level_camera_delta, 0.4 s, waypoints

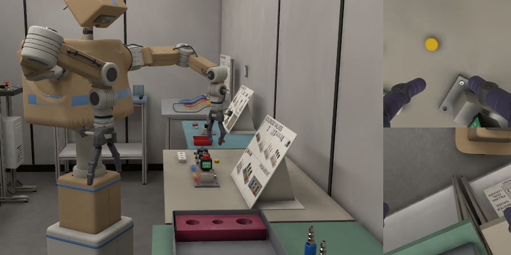R -259 409 1376, 0 100 0, 43 0 90, 126, tips 0 -74 146, 0 74 147. L 116 461 2109, -1 100 0, 56 0 -83, 47, tips 0 32 145, 0 -32 146. Base. Camera 1426, 0 19 98, 100 -1 0

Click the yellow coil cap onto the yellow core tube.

R500500500i500500500 L508551539500500499501t500501500i500499500 B500500500
